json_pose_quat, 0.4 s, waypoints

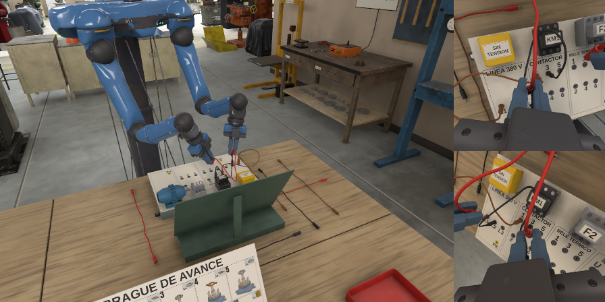R 559 -67 184, 13 42 -90, 26 -89 -38, 11. L 579 50 180, 8 -28 -96, -70 -70 15, 11. Base. Camera 1334 -754 846, -60 61 -51, 72 69 -2
{"right": {"position": [0.559, -0.067, 0.184], "rotation": [0.206, -0.967, -0.117, -0.091], "gripper": 0.011}, "left": {"position": [0.579, 0.050, 0.180], "rotation": [0.115, 0.919, -0.367, 0.089], "gripper": 0.011}, "base": [0.000, 0.000, 0.000]}

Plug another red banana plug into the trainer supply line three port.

{"right": {"position": [0.513, -0.048, 0.113], "rotation": [0.115, -0.953, -0.153, -0.237], "gripper": 0.000}, "left": {"position": [0.514, 0.081, 0.117], "rotation": [0.111, 0.912, -0.348, 0.188], "gripper": 0.000}}
